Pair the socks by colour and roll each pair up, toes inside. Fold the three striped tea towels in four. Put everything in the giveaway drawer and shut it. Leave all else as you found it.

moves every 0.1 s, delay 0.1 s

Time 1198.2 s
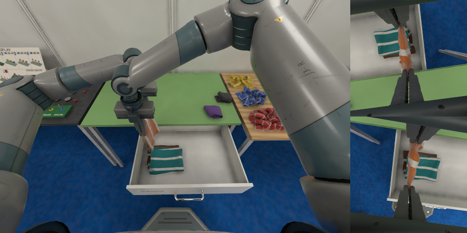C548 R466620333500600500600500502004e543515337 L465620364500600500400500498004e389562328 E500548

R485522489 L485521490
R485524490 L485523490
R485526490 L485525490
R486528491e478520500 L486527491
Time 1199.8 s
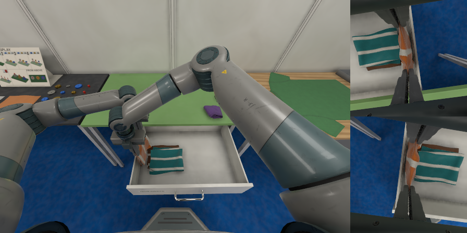C548 R455654327500600500600500502004e529546339 L454654358500600500400500498004e380580318 E500548

R507516499e508526503 L506516499e505506502
R508513499e507520502 L507513499
R510510499 L509510499e507505503
R511508499 L512508499
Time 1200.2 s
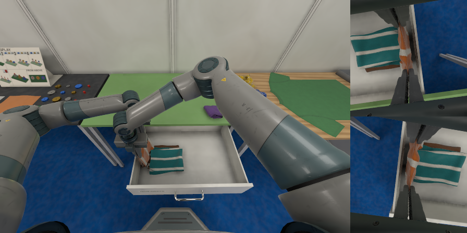C548 R457660327500600500600500502004e532554340 L456660358500600500400500498004e382582318 E500548

R514508499 L514507498
R514505499 L515505500
R516504500 L515504500
R516504499 L516504499
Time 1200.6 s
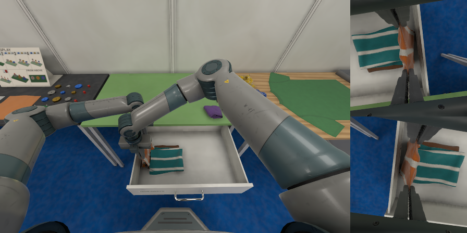C548 R461661327500600500600500502004e535554341 L460661358500600500400500498004e385584320 E500548

R517503499 L516503499
R517503499e512498503 L517502499
R518503499 L518502500
R518502500 L518502500
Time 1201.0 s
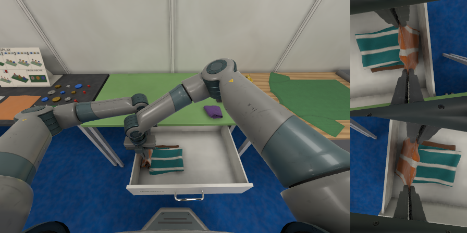C548 R466662327500600500600500502004e539554342 L465662358499600500400499498004e389585322 E500548

R518501499 L519501500
R519501499 L519501499
R519501499 L519500499
R514500499 L514500499500500499500
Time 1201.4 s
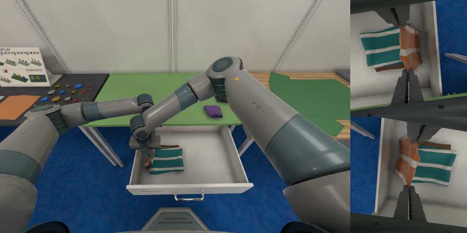C548 R471663327500600500600500502004e543553343 L470663358499600500400499498004e393586324 E500548

R509500500
hold
hold
L501499499
